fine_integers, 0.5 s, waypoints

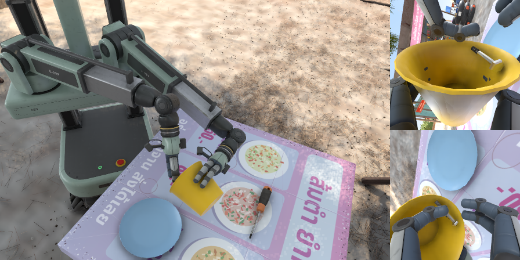R 588 232 573, 53 -8 -84, -83 12 -54, 21, tips 0 -20 130, 12 18 130, -12 18 131. L 661 284 599, 61 -79 -5, -19 -9 -98, 103, tips 0 62 145, 12 -59 146, -12 -56 146. Camera 1063 130 1278, -67 24 -70, 31 95 2
58781,23199,57340,-17697,20494,-5968,2070,0,-1965,12961,1151,1791,13045,-1151,1838,13054,66060,28404,59869,-8681,18807,-19269,10277,0,6240,14512,1151,-5895,14641,-1151,-5598,14647

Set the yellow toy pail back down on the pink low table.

59113,24298,57539,-24160,15029,-5747,2107,0,-1891,12922,1151,1865,13042,-1151,1899,13031,66186,28045,59837,-8199,19274,-19647,8781,0,5281,14708,1151,-4899,14740,-1151,-4815,14736
